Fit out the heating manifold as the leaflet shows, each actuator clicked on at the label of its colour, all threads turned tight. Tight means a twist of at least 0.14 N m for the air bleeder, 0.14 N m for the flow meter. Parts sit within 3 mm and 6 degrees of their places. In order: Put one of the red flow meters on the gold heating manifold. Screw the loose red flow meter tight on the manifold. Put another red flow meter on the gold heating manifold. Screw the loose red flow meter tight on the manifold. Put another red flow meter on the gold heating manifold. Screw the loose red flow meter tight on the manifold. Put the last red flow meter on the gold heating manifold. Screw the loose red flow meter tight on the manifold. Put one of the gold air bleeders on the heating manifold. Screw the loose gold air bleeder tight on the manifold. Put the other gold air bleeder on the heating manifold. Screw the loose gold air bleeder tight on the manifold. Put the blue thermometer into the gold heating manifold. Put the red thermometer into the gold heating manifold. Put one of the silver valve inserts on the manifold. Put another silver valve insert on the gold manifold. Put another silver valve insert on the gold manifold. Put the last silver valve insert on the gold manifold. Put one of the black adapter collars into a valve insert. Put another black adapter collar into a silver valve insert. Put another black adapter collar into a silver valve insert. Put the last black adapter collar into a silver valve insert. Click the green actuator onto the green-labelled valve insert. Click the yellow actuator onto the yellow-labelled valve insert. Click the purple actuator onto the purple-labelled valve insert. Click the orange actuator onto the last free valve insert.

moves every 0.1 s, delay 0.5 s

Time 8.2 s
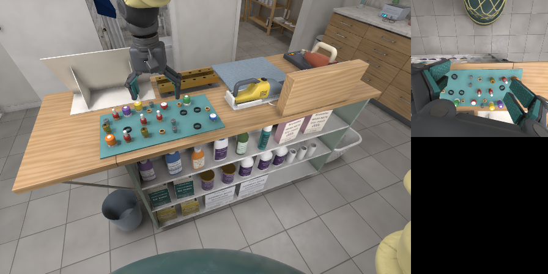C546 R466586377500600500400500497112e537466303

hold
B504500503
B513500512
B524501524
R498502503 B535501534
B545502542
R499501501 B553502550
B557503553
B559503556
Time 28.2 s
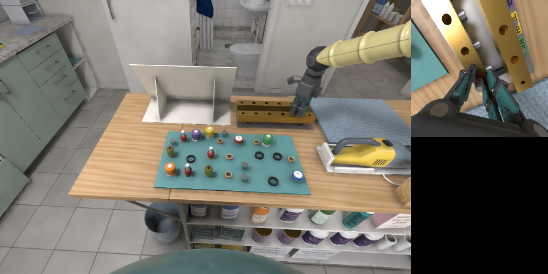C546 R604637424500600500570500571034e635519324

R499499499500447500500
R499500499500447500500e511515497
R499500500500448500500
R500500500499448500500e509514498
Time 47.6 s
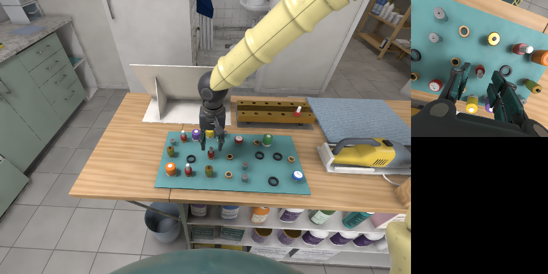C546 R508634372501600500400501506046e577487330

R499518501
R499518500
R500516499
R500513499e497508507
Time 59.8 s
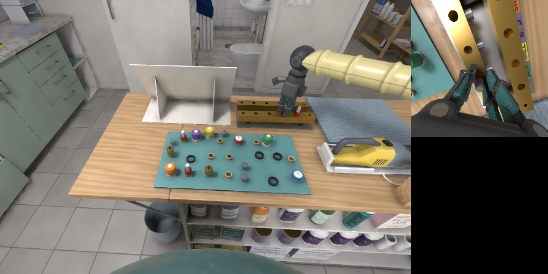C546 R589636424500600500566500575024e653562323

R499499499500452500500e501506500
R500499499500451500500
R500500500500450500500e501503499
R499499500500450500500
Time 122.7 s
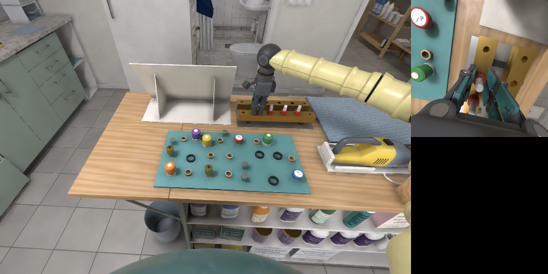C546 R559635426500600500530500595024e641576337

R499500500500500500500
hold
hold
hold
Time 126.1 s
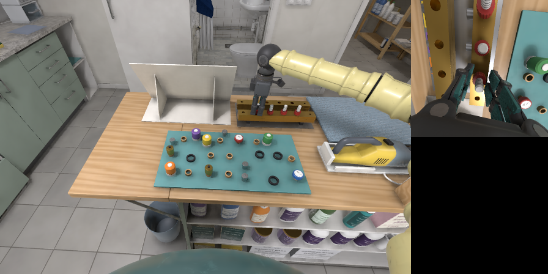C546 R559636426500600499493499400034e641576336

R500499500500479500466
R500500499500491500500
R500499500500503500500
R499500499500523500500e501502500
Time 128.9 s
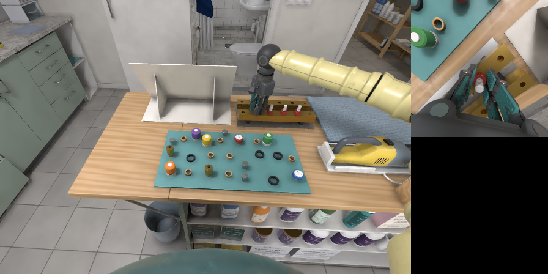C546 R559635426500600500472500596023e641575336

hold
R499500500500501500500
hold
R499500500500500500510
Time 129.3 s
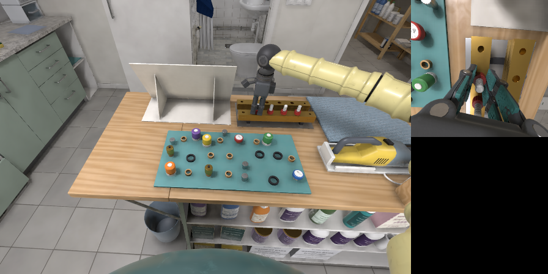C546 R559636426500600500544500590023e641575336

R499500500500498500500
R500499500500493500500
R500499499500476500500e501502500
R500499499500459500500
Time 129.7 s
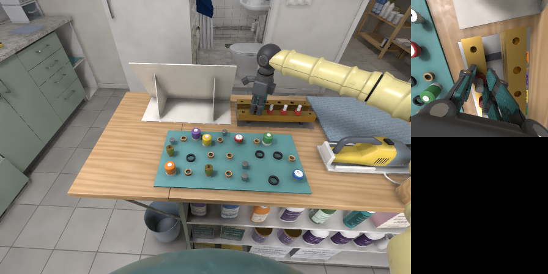C546 R559635426500600500551500586023e641575336

R500500500500452500500e500500500
R499500500500450500500e500502500
R499500499500450500500
R500499499500451500500e500501501
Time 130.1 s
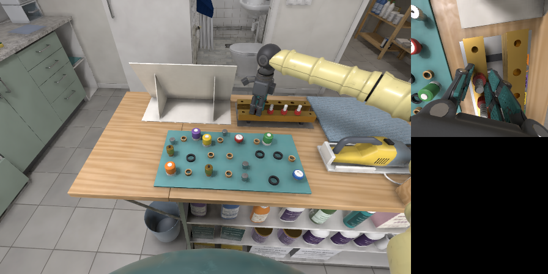C546 R559636426500600500536500593033e641576336

R500499500500451500500
R499500500500450500500e500501500
R499500500500450500500
R500500499500451500500e500502501
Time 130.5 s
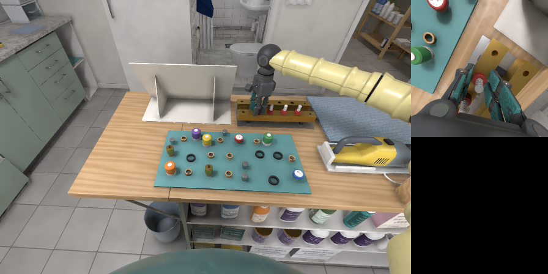C546 R559636426499600500462500592033e641575336

R500499500500450500500
R500500500500450500500e500500500
R499499500500451500500e500502500
R499500499500451500500
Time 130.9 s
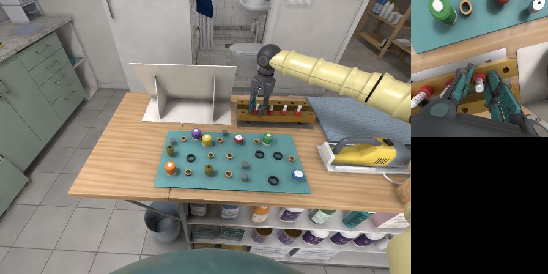C546 R559636426499600500409500541033e641575336

R499500500500451500500e500500500
R500499500500450500500e500502500
R500499500500450500500
R500500500500450500500e501501500
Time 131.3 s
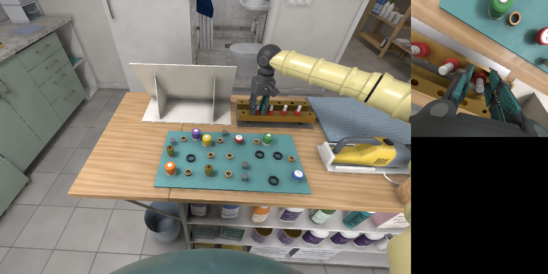C546 R559636426500600500406499467033e641576336

R499500499500451500500
R499500500500451500500e500500500
R499499500500450500500e500502500
R500500500500450500500
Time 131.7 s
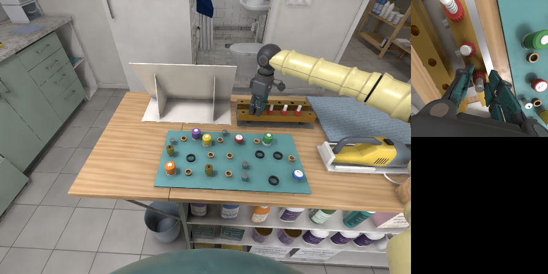C546 R559636426500600500455499411033e641575336

R500499500500453500500e501501500
R499499500500465500500
R499500499500478500467
hold
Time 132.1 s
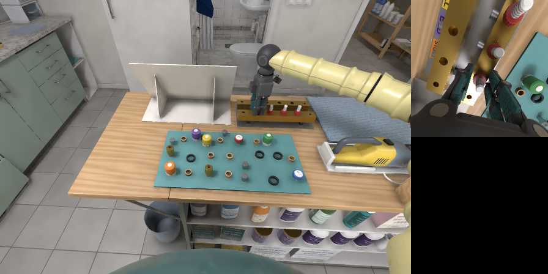C546 R559636426500600500529500404033e641576337

R500500499500504500500
R500500500500524500500e501503500
R500500500500541500500
R500500500500548500500e501501500
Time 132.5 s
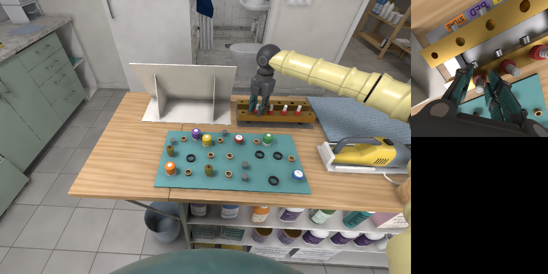C546 R559636426500600500575500433031e641576337

R499500500500549500500
R499500500500549500500e501501500
R499500500500550499500
R500500500500549499500e500500500
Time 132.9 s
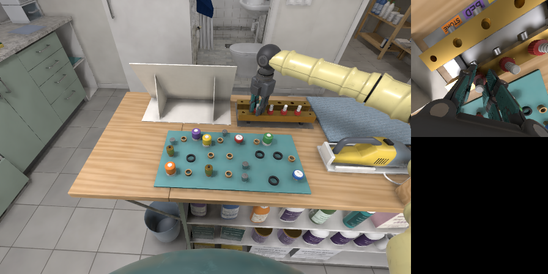C546 R559636426500600500550500413024e641576336

R500500500500549500500
R500500499500549499500e501501500
R499500499500549499500
R499500500500549500500e501502500
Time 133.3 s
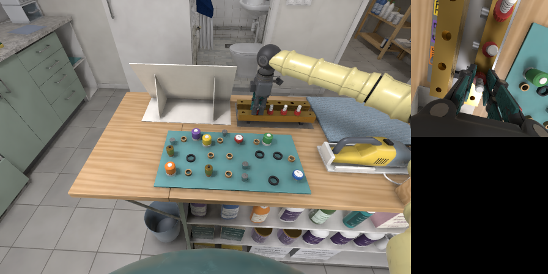C546 R559636426500600500477499403024e641576337

R499500499500549499500
R499500499500549499500e500500500
R499500499500548500500
R499500500500549499500e500501500
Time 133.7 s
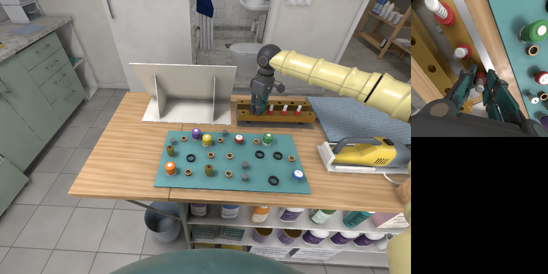C546 R559636426500600500416499445024e641576336

R499500500500549499500
R499500500500549500500e501501500
R499500500500549500500
R499500500500549500500e500500500
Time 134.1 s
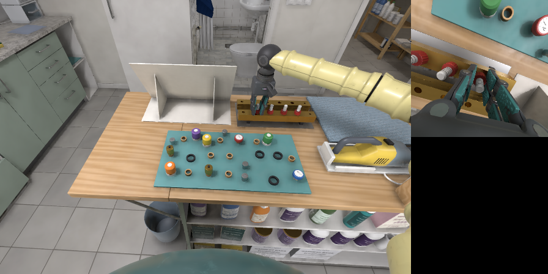C546 R559636426499600500401499517024e641575336

R499500500500549500500
R499500500500548500500e500502501
R499500500500549500500
R499500500500549500500e500500500
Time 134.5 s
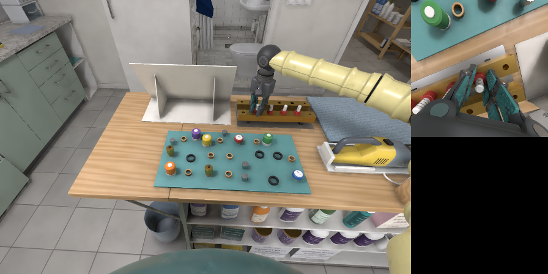C546 R559636426500600500440500580024e641576336

R499500500500546499500
R499500500500528500500e500501500
R499500500500510500500
hold
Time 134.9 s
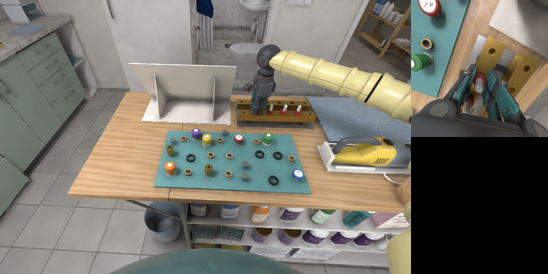C546 R559636426500600500510500600024e641576336

hold
R499500500500497500510
R499500500500492500500
R499500500500475500500e500502501
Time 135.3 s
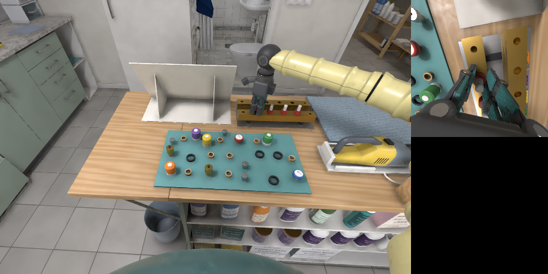C546 R559635426500600500552500586024e641575336

R500499500500458500500
R500499499500451500500e501501500
R500500499500449500500
R499500500500449500500e500500500
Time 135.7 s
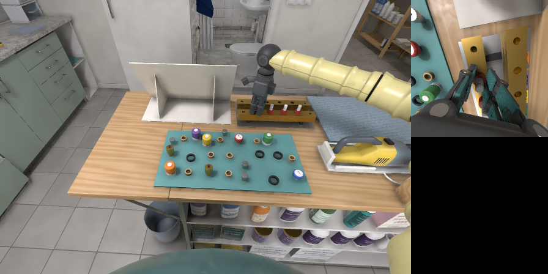C546 R559636426500600500547500588034e641575336

R499499500500450500500e500502500
R500500499500450500500
R500499499500449500500e500501501
R500499500500449500500
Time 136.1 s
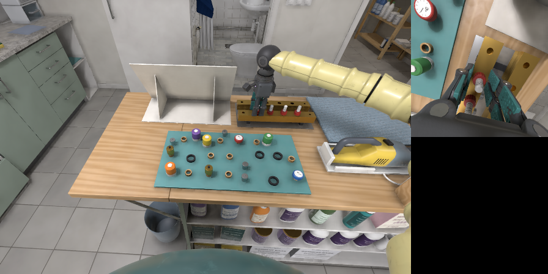C546 R559636426500600500479500598034e641576336

R499500500500449500500e499500501
R499500500500449500500e499502501
R500500500500450500500
R500499500500450500500e500500501
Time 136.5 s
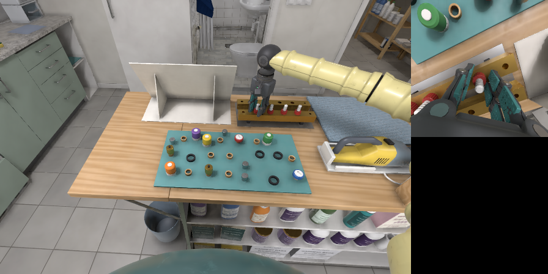C546 R559636426500600500416499555034e641576336

R499499499500449499500
R499500499500450500500e500500500
R499500500500449500500e501504500
R500500500500449500500
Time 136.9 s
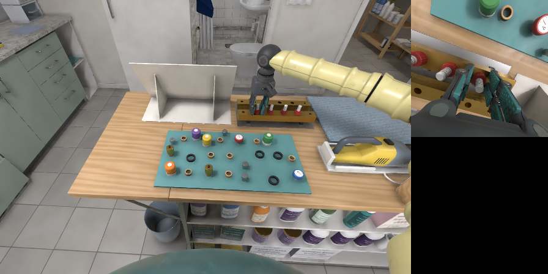C546 R559636426499600500402499481034e641575336

R500499500500449500500e501500500
R499499500500449500500
R499500500500450500500e500500500
R500500500500450500500e500503501
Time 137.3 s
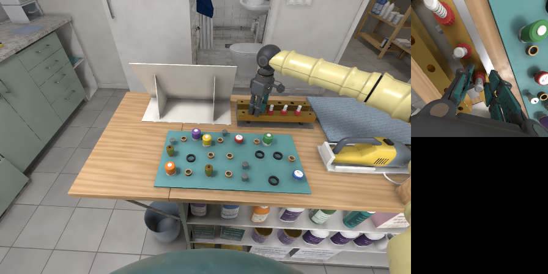C546 R559636426500600500444500417034e641576336

R500500499500452500500
R500499500500464500500
R499499500500478500466e500502501
hold
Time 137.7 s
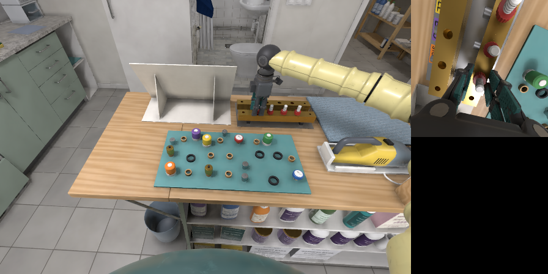C546 R559636426500600500518500402034e641576337

R500500499500503500500
R500500500500523500500
R500500500500541500500e500501501
R499500500500549500500
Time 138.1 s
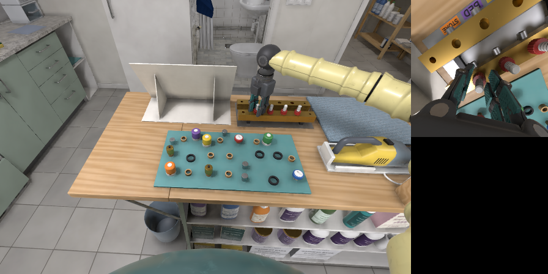C546 R559636426500600500567500426033e641576337

R499500500500551500500e500501501
R499500500500551499500
R500500500500551499500e500499500
R500500499500551499500e500503501
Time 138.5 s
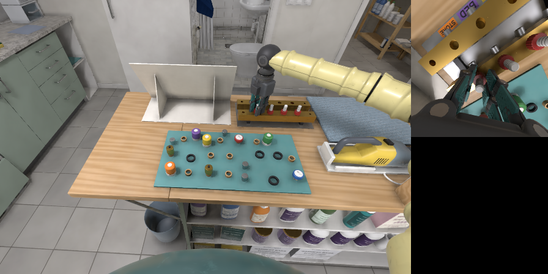C546 R559636426500600500541500409023e641576337

R500500499500551499500
R499500499500550500500e501500500
R499500499500551499500
R499500500500551499500e499500501
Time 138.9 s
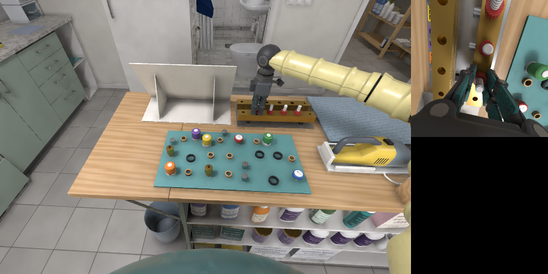C546 R559636426500600500465500406023e641576336

R499500499500551500500
R499500499500551500500e500501501
R499500499500551499500
R499500499500551500500e500500501
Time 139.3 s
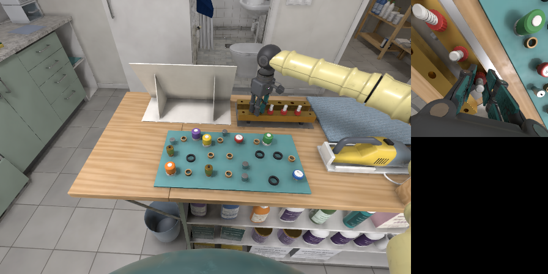C546 R559636426500600500409500458023e641576336

R499500500500551500500e499503501
R499500500500550499500
R499500500500551500500e500501501
R499500500500551500500
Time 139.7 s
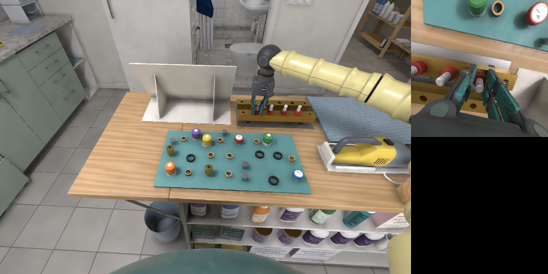C546 R559636426499600500406499534023e641576336

R499500500500550500500e499499501
R499500500500547500500e499501501
R499500500500544500500
R499500500500538500500e500501501
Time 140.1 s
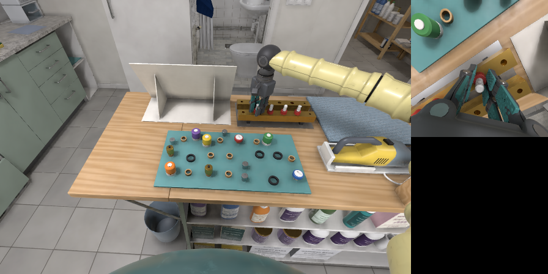C546 R559636426500600500457499590023e641576336

R499500500500530500500
R499500500500516500500
hold
R499500500500502500500
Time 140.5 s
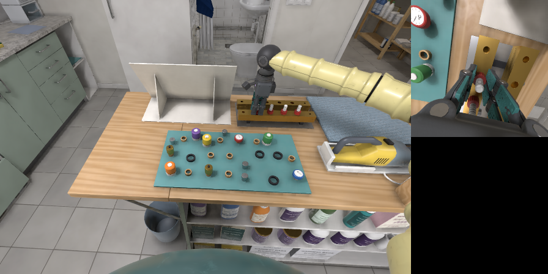C546 R559636426500600500526500597024e641575336

hold
R499500500500501500510
hold
hold
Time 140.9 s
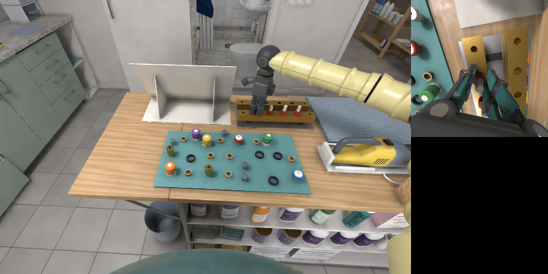C546 R559637426500600500550500587023e641576336

R500499499500501500500
hold
hold
hold
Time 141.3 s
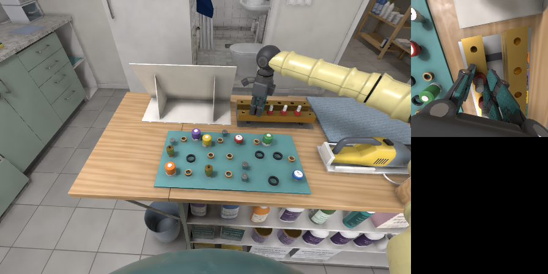C546 R559637426500600500551500586033e641576336

R499489500
R499478500500499500500e500493500
R498468499500493500500e499490500
R497465496500485500513e500485499
R492468489500477500500e501489499
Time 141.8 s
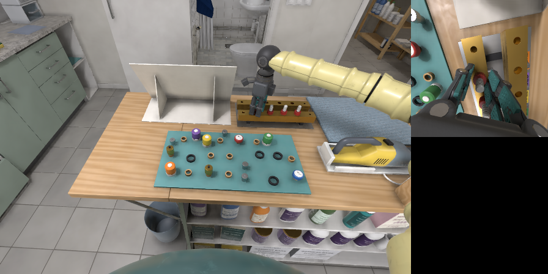C546 R559637426500600500551500586033e641576336

R486474481500470500500e502490498
R476487469500467500500e503495497
R469495459499466500500e502499498
R465500454499466500500e501499499
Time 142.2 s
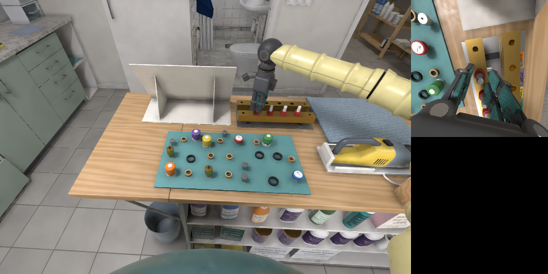C546 R559625425500600500545500590033e641570336

R464507452500466500500e499504501
R463511450500466500500e497507503
R464513451499467500500e493506506
R464514451498467500500e492505507
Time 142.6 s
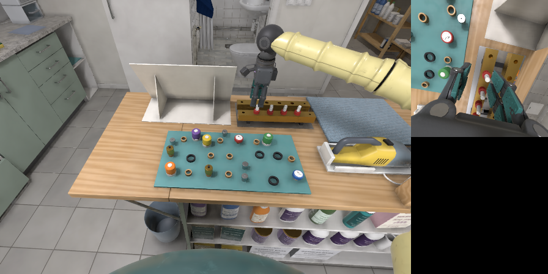C546 R551617415500600501500499600046e642568335

R464514451499466500500e489506509
R466513455499466500500e487509511
R468512458499467501500e484508512
R471512462499467501500e485504511
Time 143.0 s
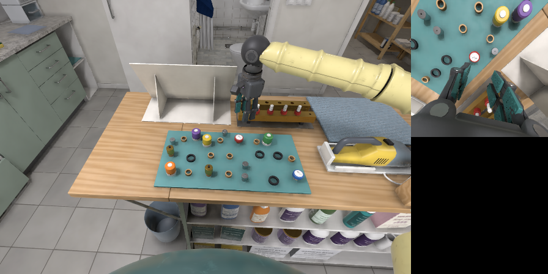C546 R536621394500600501451499587046e641570336

R475511465499468500500e485504511
R478509470499474500500e484506511
R481508475499481500500e485506510
R484507479499490501500e489506508
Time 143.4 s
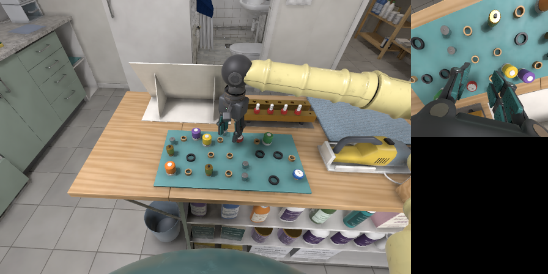C546 R521626373500600501414500551046e636573340

R487506483
R491505488500500500500
R494505491
R496503495
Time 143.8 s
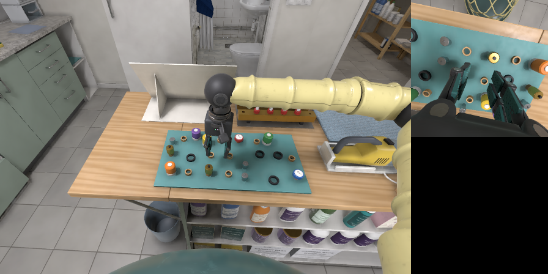C546 R510631359500600500400500510046e629575345

hold
hold
hold
R500505500
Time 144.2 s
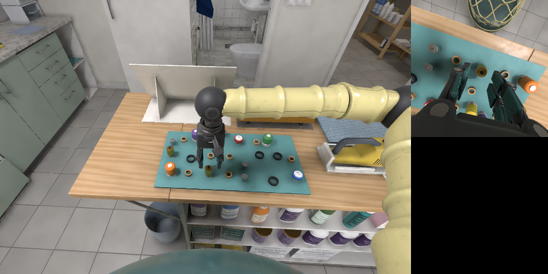C546 R505634352500600500400500504046e626576348

R501510501
R501513501e502510499
R500513500
R499512499
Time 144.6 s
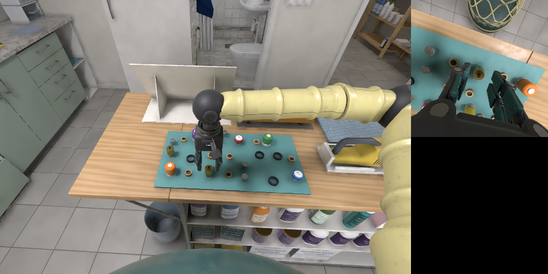C546 R505635352500600500400500504046e625577348

R499509500
R500507500
R500506500500500500460
R500503499500500500460
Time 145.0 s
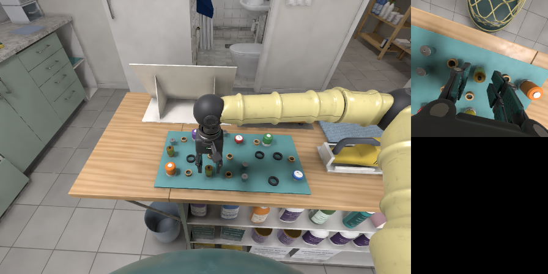C546 R505640352500600500400500504046e626580347

R499501500500500500460
R499500500500500500472
hold
hold
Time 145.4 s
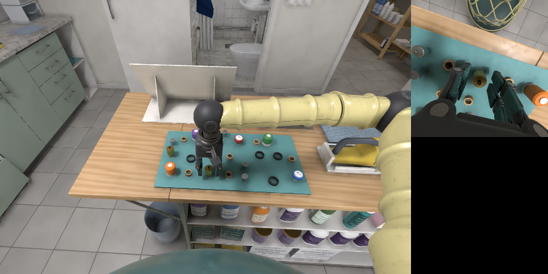C546 R505644352500600500400500504045e625581348

hold
hold
hold
R500500500
hold
